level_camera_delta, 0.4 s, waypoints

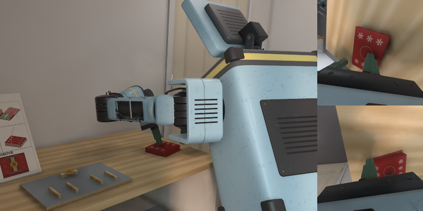R 124 407 1331, -10 99 -11, -55 -15 -82, 0. L 20 415 1332, 36 91 -23, -76 42 49, 0. Base. Camera 450, 1 18 98, 100 -4 0

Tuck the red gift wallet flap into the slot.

R504501542488500506501 L499510501500500501501 B500500500
